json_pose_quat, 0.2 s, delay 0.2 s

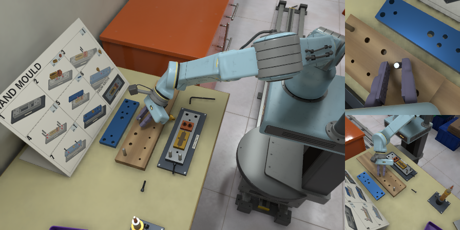R 578 353 786, 50 49 -71, 70 -71 0, 20. Camera 289 852 1520, 21 -58 -79, -95 -33 -1
{"arm": {"position": [0.578, 0.353, 0.786], "rotation": [0.144, -0.856, -0.353, -0.351], "gripper": 0.020}}

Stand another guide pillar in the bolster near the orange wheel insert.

{"arm": {"gripper": 0.001}}
